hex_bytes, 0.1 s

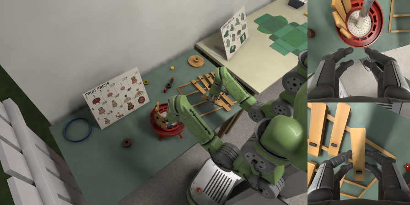R 409 1189 826, 0 100 -8, -57 -7 -82, 25, tips 18 -20 146, 18 20 147, -18 20 146, -18 -20 146. L 116 1021 561, 2 98 18, 94 -8 33, 26, tips 19 21 147, 18 -21 146, -18 -21 146, -18 20 146. Base. Camera 1220, 0 83 56, 100 0 0

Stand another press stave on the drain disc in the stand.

7788337D27838215D6EB780080080080080080080080080080080080087086F8487FF8CBA45C94800800800800800800800800800800800800800800800
